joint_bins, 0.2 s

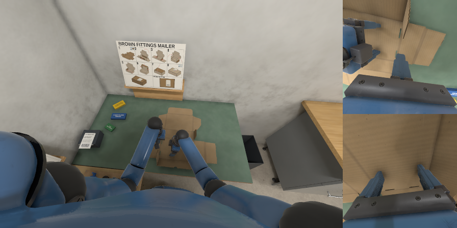R joints -31 10 72 13 -76 -65, 424 51 18, -1 25 -97, -100 -6 0, 85. L joints -12 0 103 0 -103 15, 428 141 117, 1 0 -100, -5 100 0, 0. Torso joints 800. Base. Head 8 55. Camera 98 10 915, 57 8 -82, 14 -99 0

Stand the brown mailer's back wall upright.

128 128 128 128 128 128 232 133 149 103 127 135 123 0 128 128 128 128 128 128
